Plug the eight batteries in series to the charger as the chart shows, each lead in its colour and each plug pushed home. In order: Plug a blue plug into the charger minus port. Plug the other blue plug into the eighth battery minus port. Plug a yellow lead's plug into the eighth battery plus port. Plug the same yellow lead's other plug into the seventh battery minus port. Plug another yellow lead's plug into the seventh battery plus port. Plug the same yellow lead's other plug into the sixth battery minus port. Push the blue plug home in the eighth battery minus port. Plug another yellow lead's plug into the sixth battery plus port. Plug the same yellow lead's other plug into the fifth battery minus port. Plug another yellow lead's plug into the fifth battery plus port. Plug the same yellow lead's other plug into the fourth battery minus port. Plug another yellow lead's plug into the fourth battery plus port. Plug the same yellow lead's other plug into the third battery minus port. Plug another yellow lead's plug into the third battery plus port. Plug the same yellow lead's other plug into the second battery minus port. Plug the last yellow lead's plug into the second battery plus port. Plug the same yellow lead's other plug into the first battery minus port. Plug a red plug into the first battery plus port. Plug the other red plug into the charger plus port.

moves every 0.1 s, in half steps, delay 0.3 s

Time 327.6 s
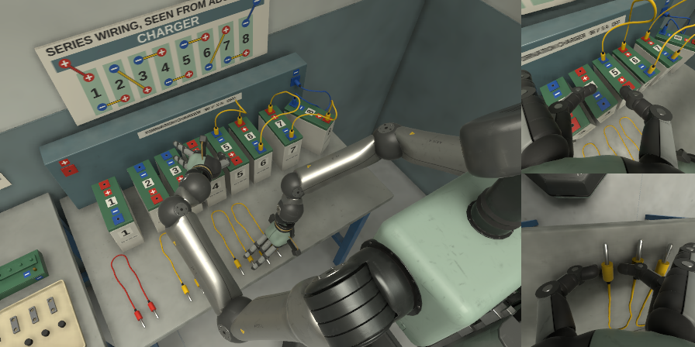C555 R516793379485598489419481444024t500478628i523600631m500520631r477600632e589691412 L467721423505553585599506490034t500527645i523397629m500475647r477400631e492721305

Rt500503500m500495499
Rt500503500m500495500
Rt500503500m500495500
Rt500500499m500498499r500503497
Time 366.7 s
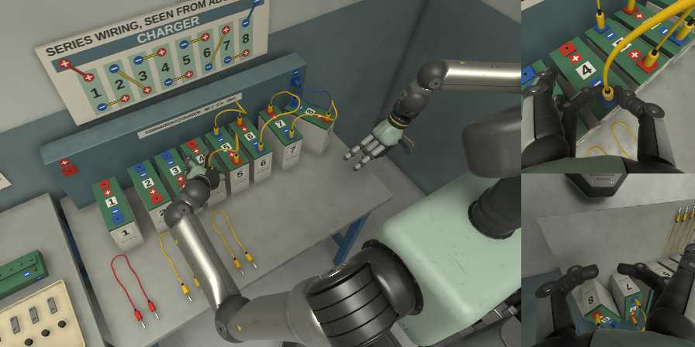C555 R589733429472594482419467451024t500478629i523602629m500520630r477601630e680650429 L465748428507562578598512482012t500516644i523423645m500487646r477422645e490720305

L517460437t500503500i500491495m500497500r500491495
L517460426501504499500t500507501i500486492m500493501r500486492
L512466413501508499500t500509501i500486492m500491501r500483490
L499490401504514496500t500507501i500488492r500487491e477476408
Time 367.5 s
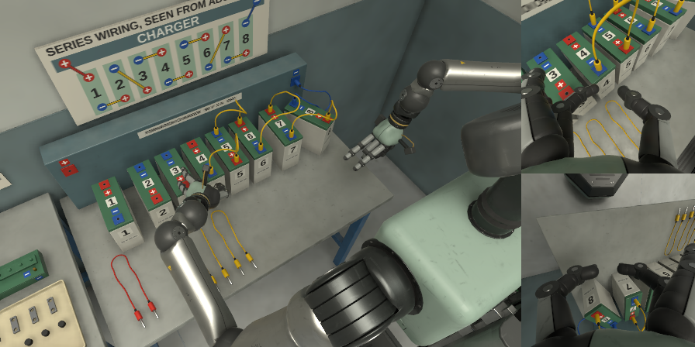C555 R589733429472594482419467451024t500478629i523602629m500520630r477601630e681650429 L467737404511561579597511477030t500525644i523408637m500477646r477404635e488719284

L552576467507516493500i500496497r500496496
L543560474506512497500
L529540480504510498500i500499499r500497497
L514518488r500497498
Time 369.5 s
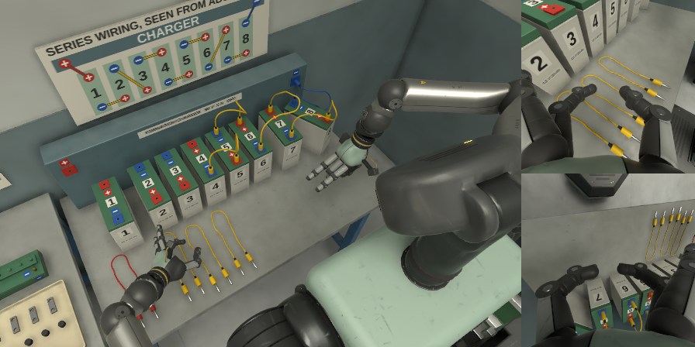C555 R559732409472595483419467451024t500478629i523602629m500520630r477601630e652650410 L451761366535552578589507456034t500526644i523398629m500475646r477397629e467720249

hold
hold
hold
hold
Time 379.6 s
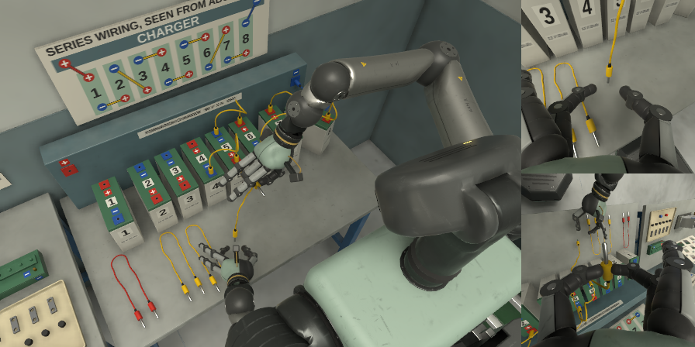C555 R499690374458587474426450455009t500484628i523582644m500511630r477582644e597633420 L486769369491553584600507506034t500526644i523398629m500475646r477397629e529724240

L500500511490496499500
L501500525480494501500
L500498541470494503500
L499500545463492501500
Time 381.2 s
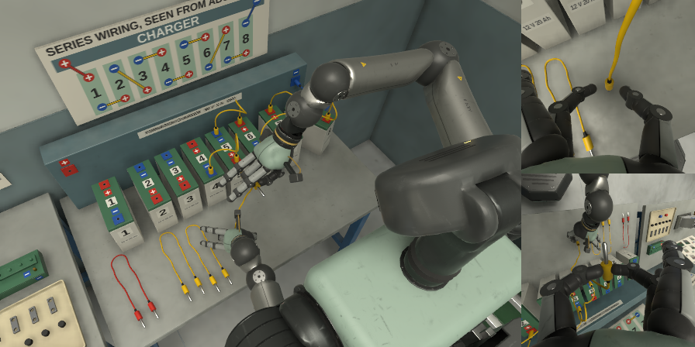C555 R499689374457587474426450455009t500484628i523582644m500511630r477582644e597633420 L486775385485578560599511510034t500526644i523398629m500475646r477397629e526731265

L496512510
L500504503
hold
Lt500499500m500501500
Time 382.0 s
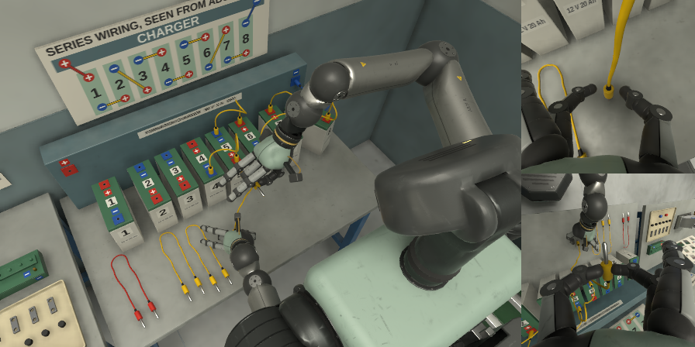C555 R499689374458587474426450455009t500484628i523582644m500511630r477582644e597633420 L485780388485573567599512510033t500526644i523398629m500475646r477397629e528731266

Lt500496500m500505500
Lm500505500
Lt500496500m500505500
Lm500505500
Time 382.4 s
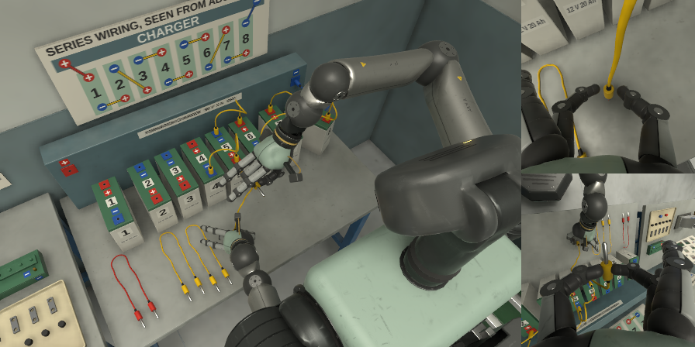C555 R499689374458587474426450455009t500484628i523582644m500511630r477582644e597633420 L485780388485573567599512510024t500522644i523398629m500481646r477397629e528731266

Lt500496500m500505500
Lt500499501m500502500
Lt500493498i500502502m500512495r500502502
Lt500485493i500505504m500524487r500506505
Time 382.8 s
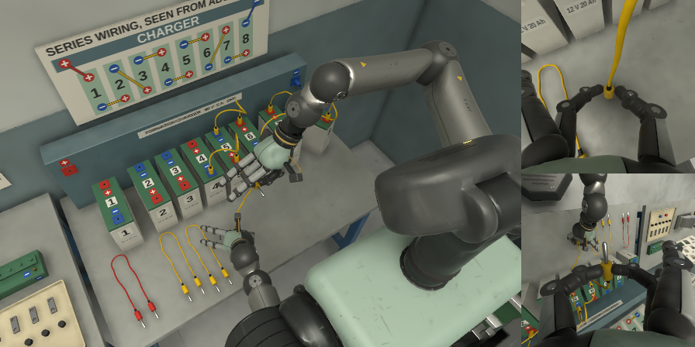C555 R499689374458587474426450455009t500484628i523582644m500511630r477582644e597633420 L485780388485573567599512510015t500518644i523398629m500486647r477397629e528731266

Lt500478489i500506505m500532480
Li500506505m500531482r500506505
Lt500479490i500506505m500531482r500506505
Li500507505r500506505
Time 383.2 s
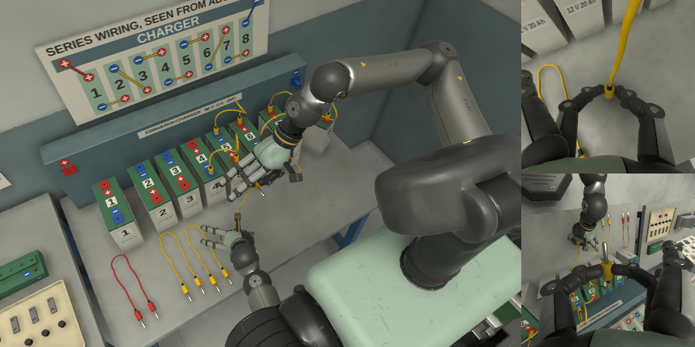C555 R499689374458587474426450455009t500484628i523582644m500511630r477582644e597633420 L485780388485573567599512510011t500517645i523399630m500489646r477399630e528731266

Li500507505r500507505
Li500507504r500507504
Li500507504r500504503
Li500507504r500505503
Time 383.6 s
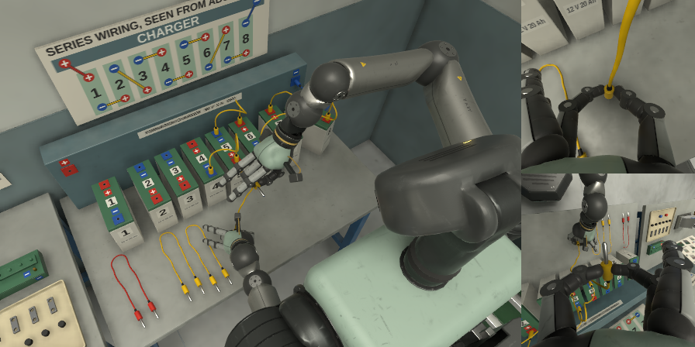C555 R499689374458587474426450455009t500484628i523582644m500511630r477582644e597633420 L485780388485573567599512510010t500516644i523406636m500489646r477406636e528731266

Li500507504r500505503
Li500507504r500502501
Lr500501501
Lt500479490r500502501
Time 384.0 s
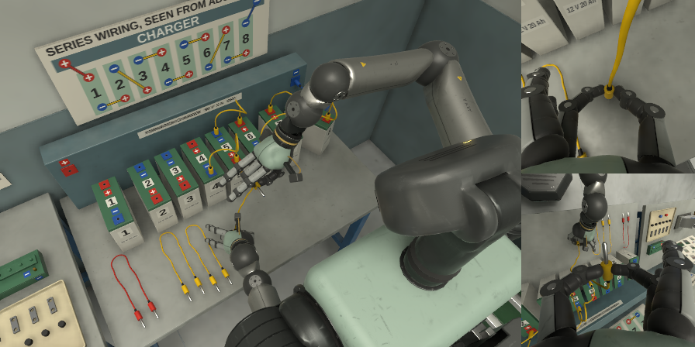C555 R499689374458587474426450455009t500484628i523582644m500511630r477582644e597633420 L485780388485573567599512510010t500516644i523415641m500489646r477412640e528731266

R500500500501500501500 L500494497r500501500
R499510507505496510500 L500476497r500498499
R498522514508490518500 L499456499r500500499
R498530523509486525500 L488440495501500501500
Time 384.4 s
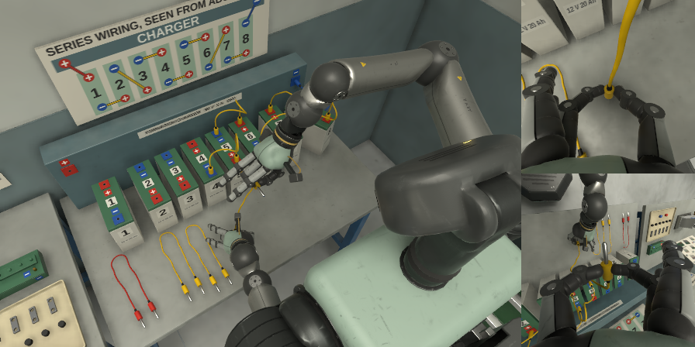C555 R499689374458587474426450455009t500484628i523582644m500511630r477582644e597633420 L485780388485573567599512510010t500516644i523421645m500489646r477415642e528731266

R497538530514484529500 L474428493504498501500r500501500
R496540531517482532500 L457418488504498501500r500504502e479504499
R494542530518482533500 L446410485507498501500r500505502e466508501
R494542530518484533500 L439410487507498501500
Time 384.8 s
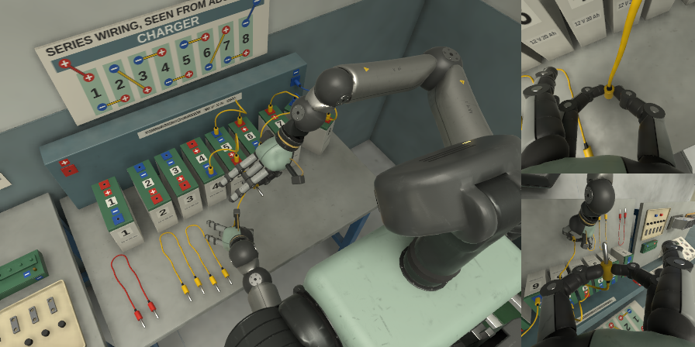C555 R498694377449582475435444448009t500484628i523582644m500511630r477582644e603639421 L484772388484572567599512510010t500516644i523421645m500489646r477417643e528731265

R494542530518486533500 L437410491510498501500e496504543
R496540531521488533500 L435414505510496501500e475506559
R494542530521488533500 L434422521510496501500e449510573
R493544531524488533500 L431432542510498501500e438506584
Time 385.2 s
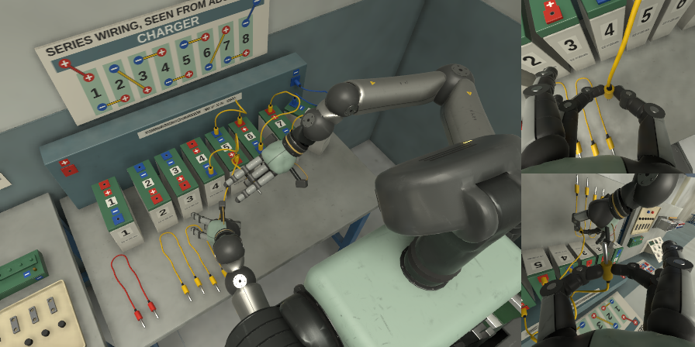C555 R496703384434571477457439434009t500484628i523582644m500511630r477582644e615651421 L473753385483569570598512512009t500516644i523421645m500489646r477421645e524732266

R491542533524490533500 L432444559509498502500e441498590
R494542530525492532500 L436456575509498502500e438494579
R495542528527492533500 L442468583508498500500e429490565
R494542530527494533500 L444472587510496501500e423486557
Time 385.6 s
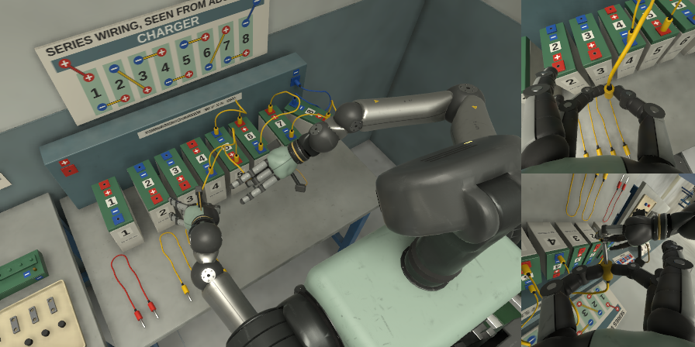C555 R494711392420556481478442421009t500484628i523582644m500511630r477582644e626663418 L458736390480564574598513516009t500516644i523421645m500489646r477422645e516733281

R491542530528496531500 L443474589509496502500e426482554
R493542529529496530500 L444476587509498502500e430476555
R493540529529498530500m500486491 L448476588509498502500
R491542530528500531500 L463484593509496502500
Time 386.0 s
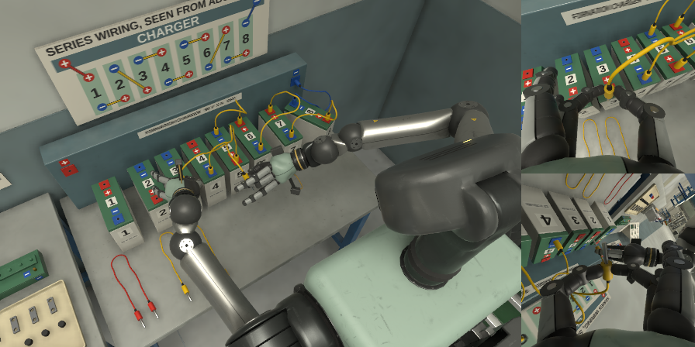C555 R493720399409539485495455411009t500484628i523582644m500511630r477582644e632673414 L445729409478559578598512519009t500516644i523421645m500489646r477422645e502731296

R493542529528502529500 L484494597507498501500
R493540529528502529500 L512506596504498501500
R493538529527504527500 L539514590
R494532521523504522500e468538484 L553522581
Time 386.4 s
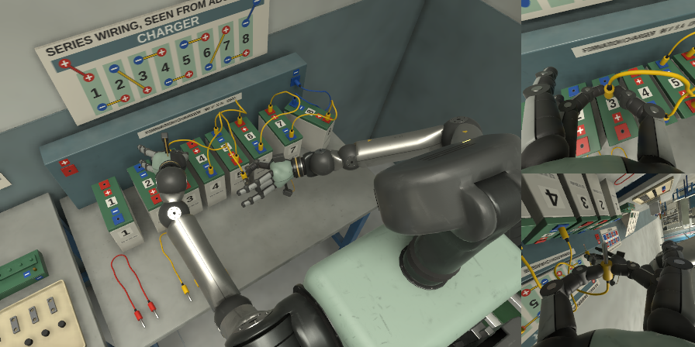C555 R491729407403521490504476403009t500484628i523582644m500511630r477582644e631683410 L435725429476554580597512521009t500516644i523421645m500489646r477422645e488725309

R496520513516504515500 L552524570
R497510506509502508500 L540528548
L526530524e501492514
L513520507
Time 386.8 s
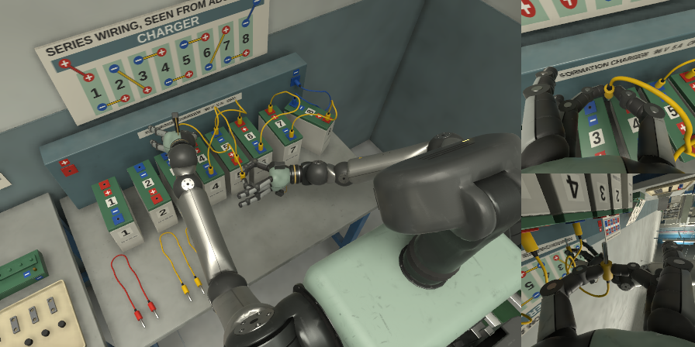C555 R489738413400504495505496400009t500484628i523582644m500511630r477582644e626693406 L440727449475553581597512522009t500516644i523421645m500489646r477422645e485718319

hold
hold
L501498496
hold
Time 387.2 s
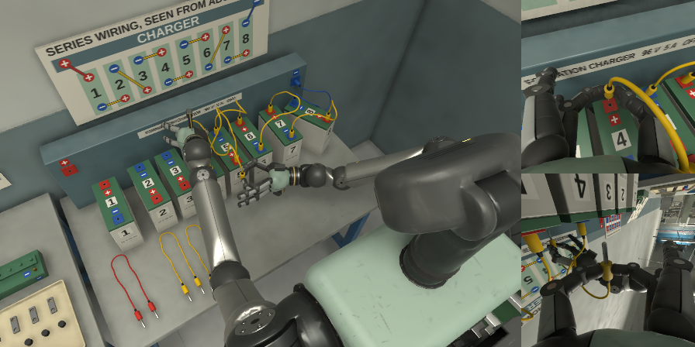C555 R489739414400500496504500400009t500484628i523582644m500511630r477582644e624695405 L446733457475553581597513522009t500516644i523421645m500489646r477422645e486716323

hold
L503512494500498497500
L504526493
L504528493
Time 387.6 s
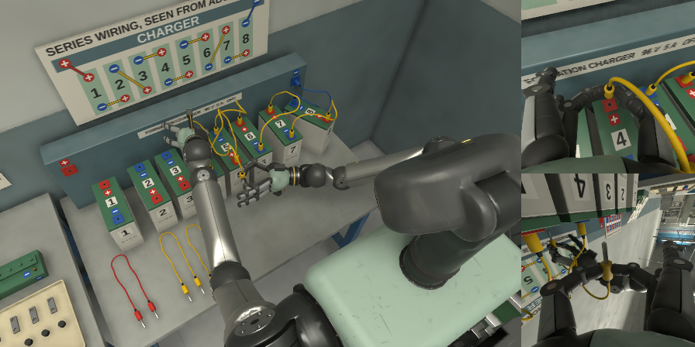C555 R489739414400500496504500400009t500484628i523582644m500511630r477582644e624695405 L447733457475553581597513522009t500516644i523421645m500489646r477422645e486716323

L501524496500498500500
L500526497
L497526497
L497530494
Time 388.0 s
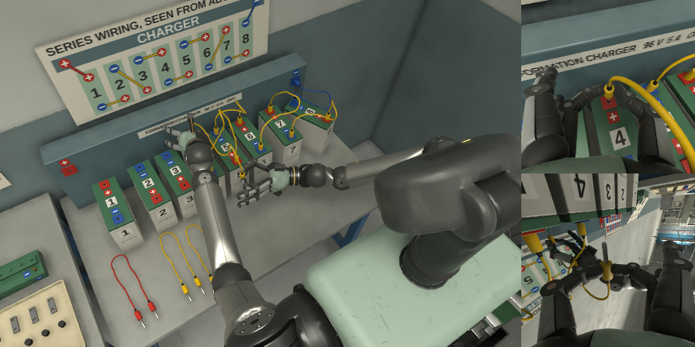C555 R489739414400500496504500400009t500484628i523582644m500511630r477582644e624695405 L447737456475553581597512523009t500516644i523421645m500489646r477422645e487717322

L497536494
L498542496
L498540496
L498534496
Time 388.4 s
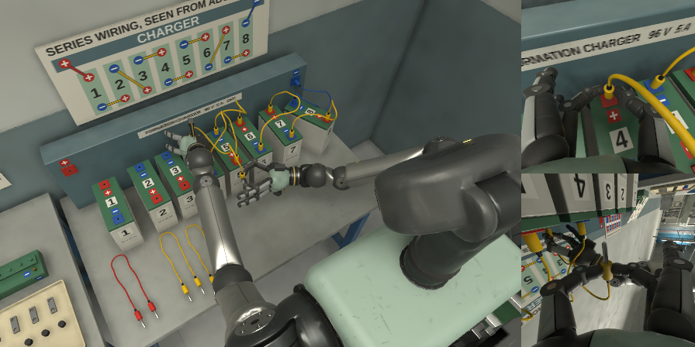C555 R489739414400500496504500400009t500484628i523582644m500511630r477582644e624695405 L447742456474552581596512524009t500516644i523421645m500489646r477422645e487717322

hold
hold
hold
hold
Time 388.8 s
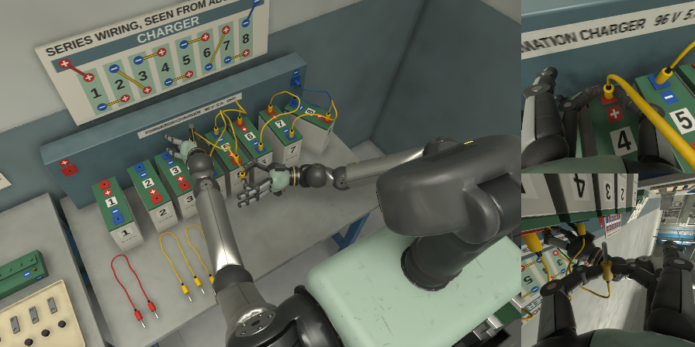C555 R489739414400500496504500400009t500484628i523582644m500511630r477582644e624695405 L446746456474552581596512524009t500515643i523421645m500488646r477422645e488717322

hold
L501510496t500487495m500520491
L501502496t500498499m500504499
L501502499t500501500m500500499
L501500496m500500499
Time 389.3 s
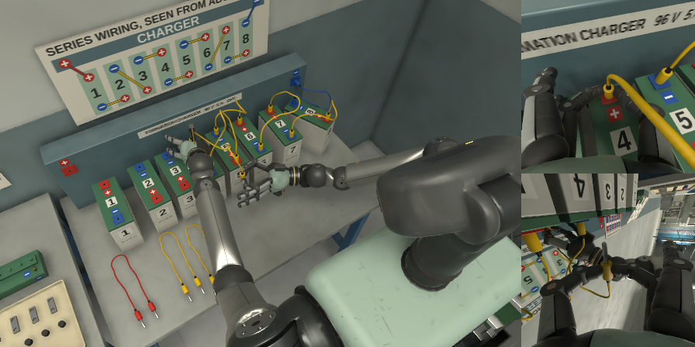C555 R489739414400500496504500400009t500484628i523582644m500511630r477582644e624695405 L446746456474552581596511524009t500515643i523421645m500488646r477422645e488717322

L505490480t500501500
R498498496 L510478463m500501500e500518470
R482496487 L504468452t500503500m500498500
R464496475 L491464445500502500500t500505501i500489494m500493501r500489494
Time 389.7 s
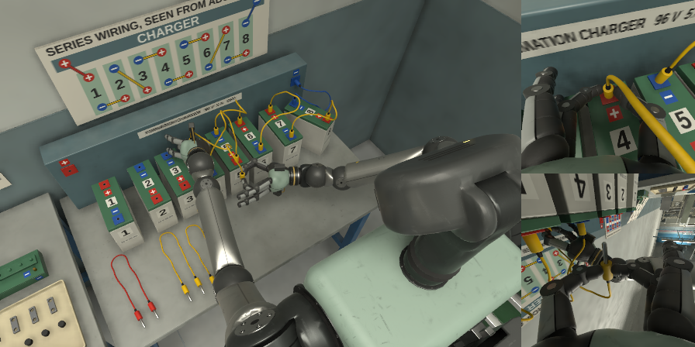C555 R489739414400500496504500400009t500484628i523582644m500511630r477582644e624695405 L447746456474553581596511524013t500517644i523421645m500486646r477422645e488718322

R449498467 L469460436499504499500t500505501i500483490r500483491
R442500463 L452458425497506497500i500483489r500485492
R449500467 L462462408496506496500i500486490m500497500r500488491
R464500475 L487466390494506495500i500491493r500491493
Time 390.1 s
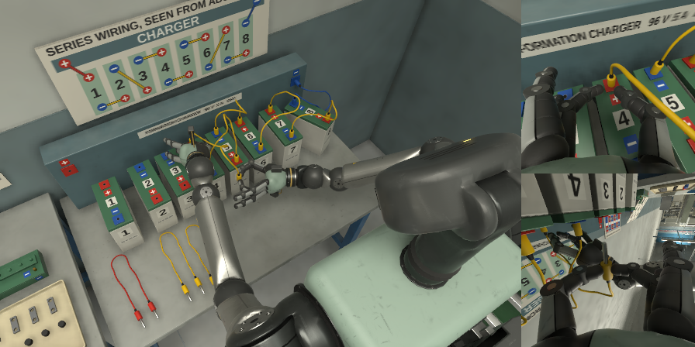C555 R485739412400500496504500400009t500484628i523582644m500511630r477582644e621696405 L447741447474553581597511523016t500518644i523420644m500485646r477420644e488722314

R482498487 L520476385494506495500i500494495r500492494
L544486388497506494500e568522462
L554490389497508494500i500499499e578516471
R501498499 L555490393494508495500t500501500i500497498r500499499e558510475
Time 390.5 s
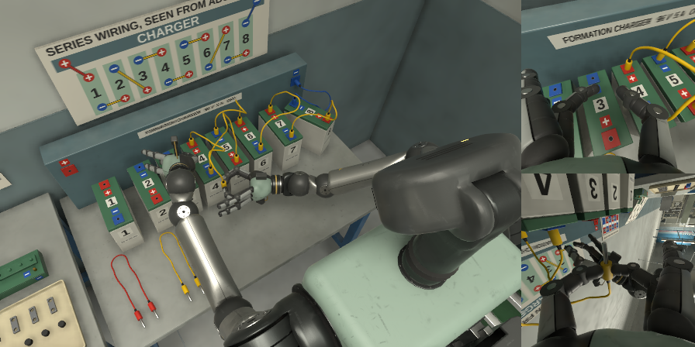C555 R474739405400500496504500400009t500484628i523582644m500511630r477582644e613700404 L440733428479556580598509519025t500522645i523401632m500479647r477403634e491727305

L569492408494506495500r500498498e531508469
L584492427494508495500i500498498e507510463
L596490461495508493500e490508464
L596490493495506493500r500497497e500502476
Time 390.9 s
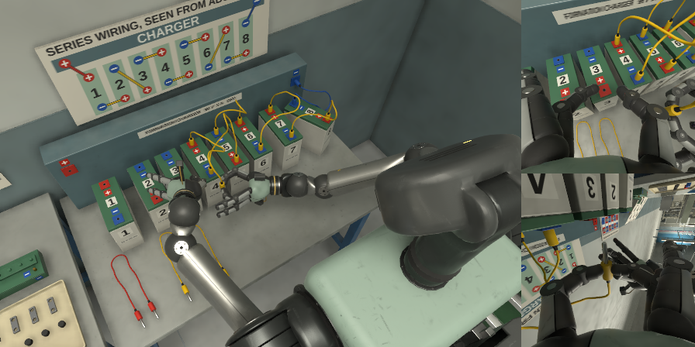C555 R474739405400500496504500400009t500484628i523582644m500511630r477582644e612700403 L451730404484559579599507514025t500522645i523399631m500479646r477399631e506731296

L580494508496506496500e514500491
L554496509497504497500e514500499
L528498505e507500501
Le503500503
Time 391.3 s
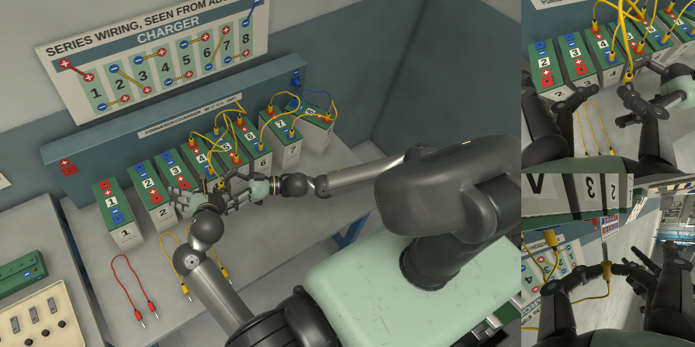C555 R474739405400500496504500400009t500484628i523582644m500511630r477582644e612700403 L469727394490562578599504510026t500523645i523397629m500479647r477399631e507733287

hold
hold
L499506510499500499500
L497514521496500496500
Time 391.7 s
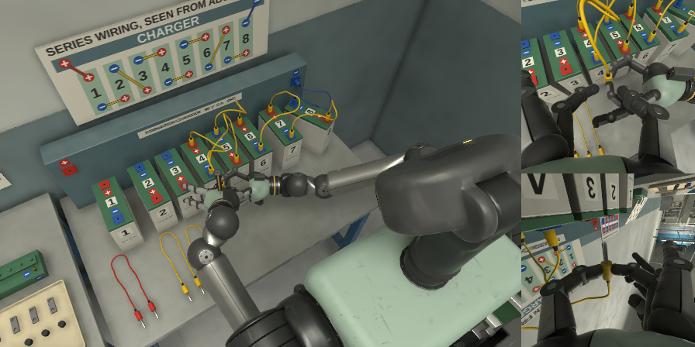C555 R474739405400500496504500400009t500484628i523582644m500511630r477582644e612700403 L477727396491563577600503509026t500523645i523397629m500479647r477399631e510733287

L495518526496502496500
L495518526497500494500
L495516523e467500500
Rt500508496m500485490 L495514517e461500489
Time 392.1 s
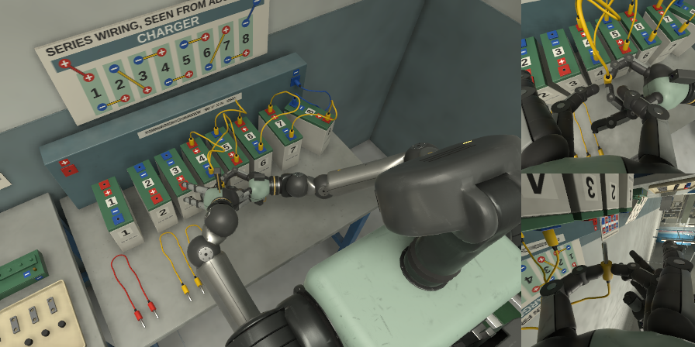C555 R474739405400500496504500400009t500484628i523582644m500511630r477582644e612700403 L476729398493564576600501509026t500523645i523397629m500479647r477399631e508733288

L498514514e466500487
L499512513e473500491
Le483500495
L500500500
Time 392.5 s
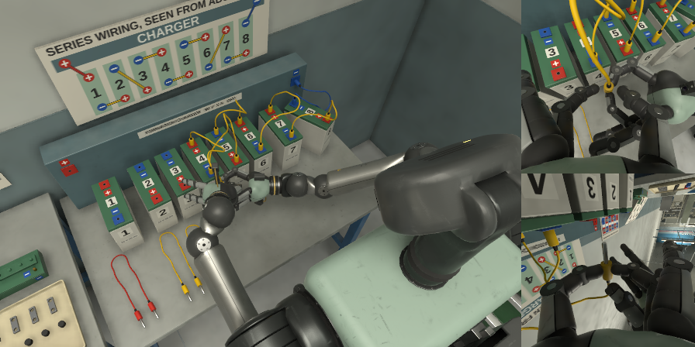C555 R474739405400500496504500400009t500484628i523582644m500511630r477582644e612700404 L475733403494566575600499508026t500523645i523397629m500479647r477399631e503733289

hold
Lt500499500m500502500r500498498
Lt500496500m500505500
hold
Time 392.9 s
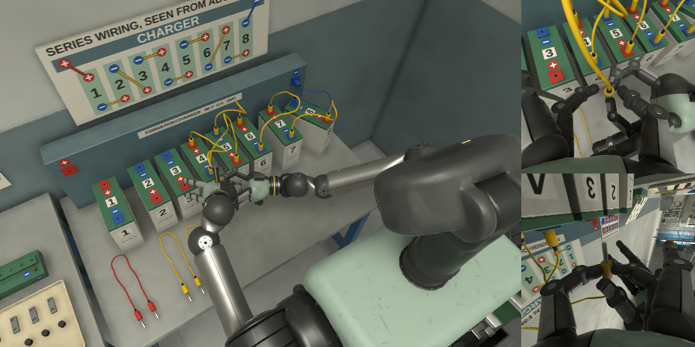C555 R474739405400500496504500400009t500484628i523582644m500511630r477582644e612700403 L475735405494566575600499508026t500523645i523397629m500479647r477399631e500733287

Lt500496500m500505500
Lt500496500m500505500
Lt500496500m500505500
Lt500496500m500505500
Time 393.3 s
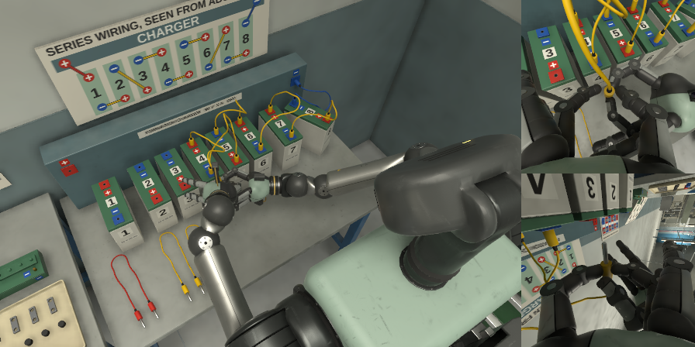C555 R474739405400500496504500400009t500484628i523582644m500511630r477582644e612700403 L475735405494566575600499508019t500520645i523397629m500483647r477400631e500733287

Lt500501500m500505500
Lt500493497i500502502m500512495r500499499
Lt500484493i500506505m500524487r500502501
Lt500477489m500532480r500505504
Li500506505r500506505
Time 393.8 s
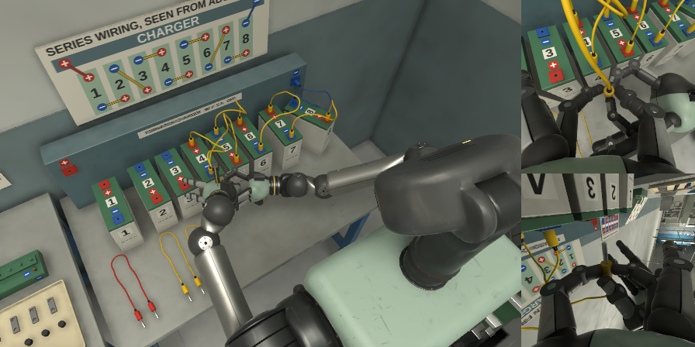C555 R474739405400500496504500400009t500484628i523582644m500511630r477582644e612700403 L475735405494566575600499509012t500518645i523397629m500488647r477400632e500733287

Lt500478489i500506505r500505503
Lt500478490i500506505r500503502
Li500507505r500502502
Lr500506503
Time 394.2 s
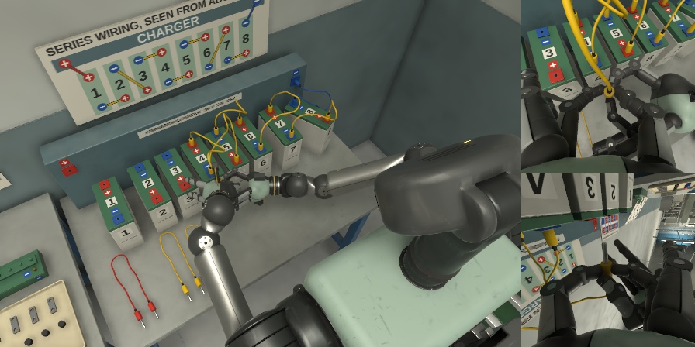C555 R474739405400500496504500400009t500484628i523582644m500511630r477582644e612700403 L475735405494566575600499508009t500516644i523403634m500489646r477407638e500733287

Lr500504503
Li500503502r500501501
Li500504502
Rt500506497m500488493
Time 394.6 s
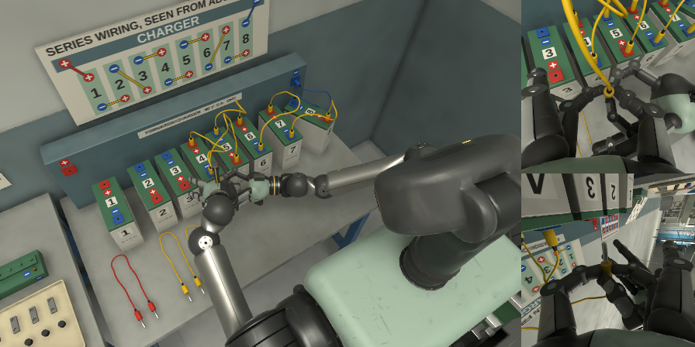C555 R474739405400500496504500400009t500484628i523582644m500511630r477582644e612700403 L475735405494566575600499508009t500516644i523411640m500489646r477413641e499733287

Rt500502499m500496498
Rt500499500m500500501 Li500504502
Rm500501500
Rt500499500 Li500504502m500532481
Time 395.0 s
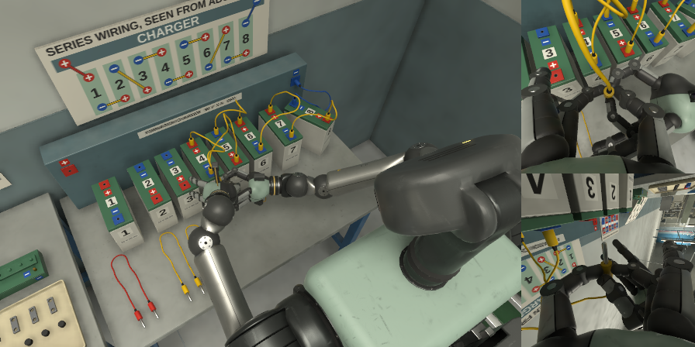C555 R474739405400500496504500400009t500484628i523582644m500511630r477582644e612700403 L475735405494566575600499508009t500516644i523415642m500489646r477413641e499733287

Rt500499500m500501499
Rt500496500m500502499 Li500503501
Rt500492500i500507496m500508499r500507496
Ri500512493m500510499r500512493 Lt500484493i500503501m500524487r500499499
Rt500496500i500512492m500508500r500515490 Lt500490497i500504501m500516493
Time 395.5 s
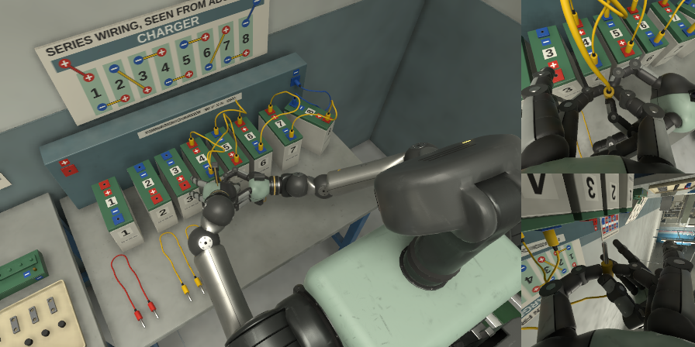C555 R474739405400500496504500400012t500483629i523582644m500513631r477582644e612700404 L475735405494566575600499508009t500515644i523419644m500489646r477413641e499733287

Ri500510493m500503500r500513490 Lt500491497i500502501m500515494
Ri500508494m500500501r500510492
Ri500508493 Lm500515493
Rr500504497
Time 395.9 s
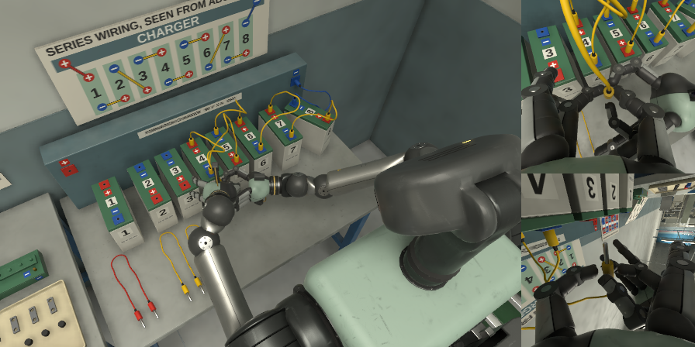C555 R474739405400500496504500400027t500477629i523592638m500522630r477592638e612700403 L475735405494566575600499508009t500516644i523422645m500489646r477414642e500733287

Ri500504496
hold
R504498498i500504496r500501499
R523498499
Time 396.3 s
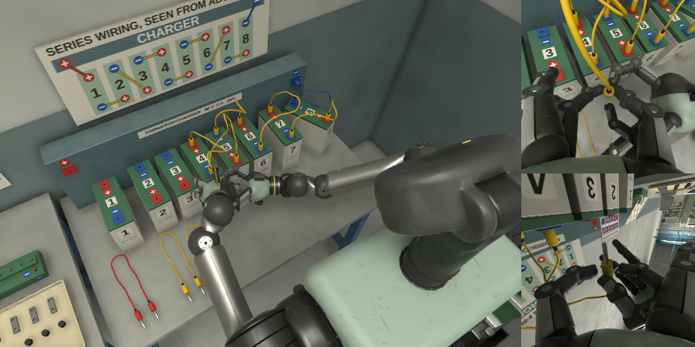C555 R474739405400500496504500400028t500476628i523599633m500522631r477602630e612700403 L475735405494566575600499508010t500516645i523423646m500488646r477416643e500733287

R547498500t500501501m500499500
R564500502t500502500i500503497m500497499r500501499e548484504 L501498499
R572498504499500499500t500501500i500504496m500499500e554476506 L501496499
R571494509488498486500i500502498r500502498 L490486499
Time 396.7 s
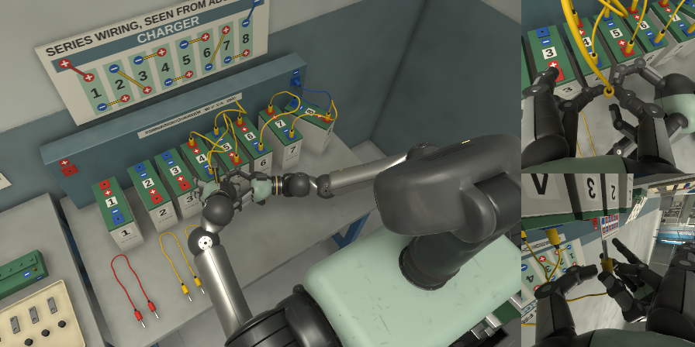C555 R477739405400500496504500400028t500476629i523598633m500522631r477601631e614700404 L475735405494566575600499508010t500516645i523423646m500488646r477416643e500733287

R570494513476498473500i500505496 L473476502
R571492517469498466500 L445478512500498503500
R576492518467500462500 L420488516500494503500
R576490518469502460500 L403490517502494504500
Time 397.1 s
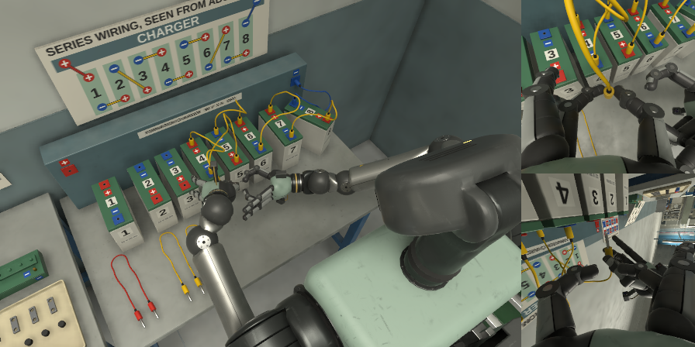C555 R494739407401510495504490401025t500478629i523597634m500520631r477601631e630691406 L473732406494566575600499509010t500516645i523423646m500488646r477416643e501732292

R573490518469504460500i500502498 L399488521502494504500
R573490518467506459500 L402486532500492506500t500489496i500499500m500517492r500495497
R574490517470508459500 L411486549502492507500t500488495m500519491e422476523
R574490517473512459500i500502498 L436486569502492507500t500486494m500522489e423470524
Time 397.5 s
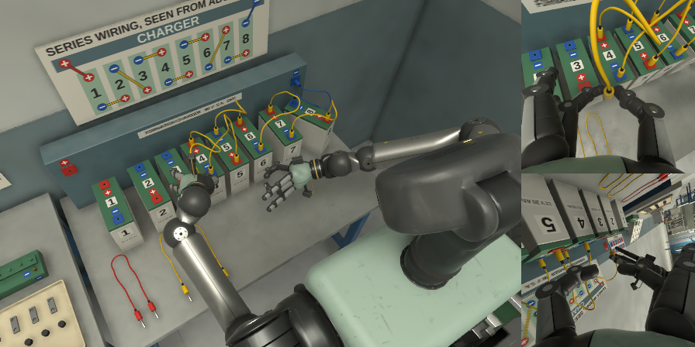C555 R510738411407536491496467406025t500478629i523601630m500520631r477601631e644676408 L453730411489565575599502512010t500516645i523423646m500488646r477416643e493729300

R573490518473514459500 L459484585503490506500t500483493m500525487e433464534
R572490520473514459500i500503497 L485484595503490506500t500481491m500528484e446460543
R573492518474516457500 L501488599503492506500t500480490m500531482e457456553
R573492513477518457500 L502492592502494504500t500479490m500532481e467454554
